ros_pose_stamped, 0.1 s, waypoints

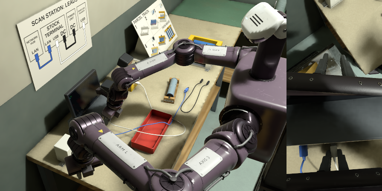R 647 23 50, 34 0 -94, 1 -100 0, 15. L 497 389 183, 20 -16 -96, -64 -77 -1, 30. Base. Camera 54 849 1015, 34 -70 -63, -90 -44 0
right_pose: {position: {x: 0.6466, y: 0.0227, z: 0.0498}, orientation: {x: 0.985, y: 0.006, z: 0.172, w: 0.001}}
right_gripper: {position: 0.0148}
left_pose: {position: {x: 0.4971, y: 0.3887, z: 0.1835}, orientation: {x: 0.932, y: -0.337, z: 0.125, w: 0.043}}
left_gripper: {position: 0.0298}
base: {forward: 0.0000, left: 0.0000, turn_left: 0.000}

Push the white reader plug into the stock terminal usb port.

right_pose: {position: {x: 0.6604, y: 0.0232, z: 0.0490}, orientation: {x: 0.985, y: 0.001, z: 0.175, w: -0.003}}
right_gripper: {position: 0.0000}
left_pose: {position: {x: 0.4987, y: 0.3890, z: 0.1827}, orientation: {x: 0.932, y: -0.337, z: 0.124, w: 0.043}}
base: {forward: 0.0002, left: 0.0000, turn_left: 0.000}
